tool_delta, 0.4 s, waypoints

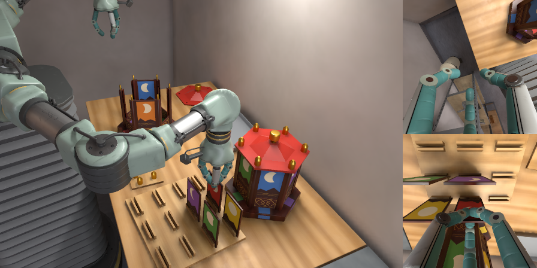R 59 604 600, 0 100 0, 1 0 100, 2, tips 0 -7 147, 7 3 146, -10 6 148. L -349 430 1240, 0 100 0, 55 0 -83, 43, tips 0 30 147, 25 -15 147, -25 -15 147. Base. Camera 713, 2 60 80, 100 -4 0

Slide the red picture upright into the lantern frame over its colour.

R500500470500500500519t500520486i475487481m529482478 L500500500500500500501i500500500m500500500 B500500500
